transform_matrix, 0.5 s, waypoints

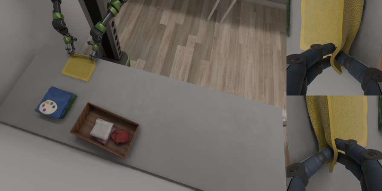R 329 -99 823, 71 26 -65, 68 0 74, 0, tips 0 -8 147, 12 6 148, -12 6 147. L 330 106 823, 71 -26 -66, -68 0 -73, 0, tips 0 9 146, 12 -7 147, -12 -7 147. Base. Camera 887 732 1835, -33 -9 -94, -28 96 1
right matrix: -0.193 0.677 0.710 0.329 0.965 0.000 0.262 -0.099 0.177 0.736 -0.653 0.823; gripper: 0.000; thumb: 0.000 -0.008 0.147; index: 0.012 0.006 0.148; middle: -0.012 0.006 0.147
left matrix: -0.189 -0.679 0.710 0.330 -0.966 -0.001 -0.258 0.106 0.176 -0.734 -0.656 0.823; gripper: 0.000; thumb: 0.000 0.009 0.146; index: 0.012 -0.007 0.147; middle: -0.012 -0.007 0.147
base: 0.000 0.000 0.000

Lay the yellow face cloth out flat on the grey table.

right matrix: -0.198 0.653 0.731 0.315 0.965 -0.002 0.264 -0.099 0.174 0.757 -0.630 0.819; thumb: 0.000 0.012 0.136; index: 0.012 -0.009 0.140; middle: -0.012 -0.008 0.141
left matrix: -0.195 -0.651 0.734 0.316 -0.967 0.002 -0.254 0.107 0.163 -0.759 -0.630 0.819; thumb: 0.000 -0.010 0.137; index: 0.012 0.009 0.140; middle: -0.012 0.007 0.141
